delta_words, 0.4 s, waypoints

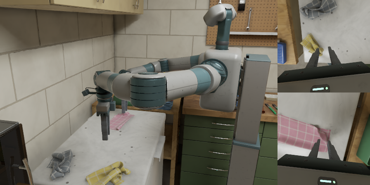R -98 619 1524, -2 100 4, 27 -3 96, 32. L -144 495 925, 0 100 1, 4 -1 100, 39. Base. Camera 665, 0 30 95, 100 -1 0

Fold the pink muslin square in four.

R right 2 down 20 away 1 tipnear 2 cw 8 tipright 1 L right 17 down 9 near 57 ccw 8 B500500500
